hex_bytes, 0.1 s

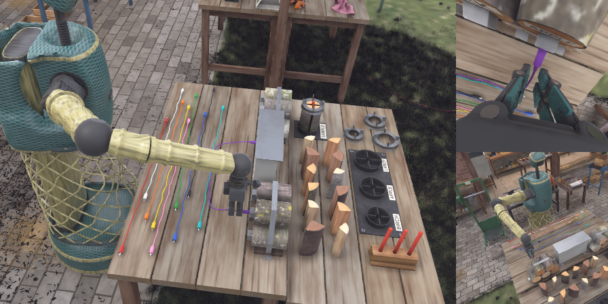R 85 1268 1062, 0 100 1, -5 1 -100, 18. Base. Camera 1405, 3 68 74, 100 -5 0

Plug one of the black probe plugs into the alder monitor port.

7BD7F37AE80280080ED6D7FE8007FD
